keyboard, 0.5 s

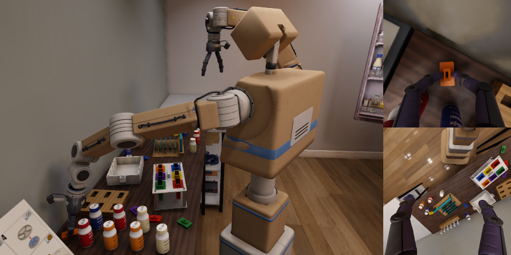R 103 170 1256, -2 100 1, -67 0 -75, 126, tips 0 -74 146, 0 74 147. L -446 656 717, -27 96 -12, -41 0 91, 20, tips 0 20 145, 0 -17 145. Base. Camera 683, 0 35 94, 100 1 0

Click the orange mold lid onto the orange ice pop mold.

L> f2 z6 thumb 0 -1 0 index 0 -2 1
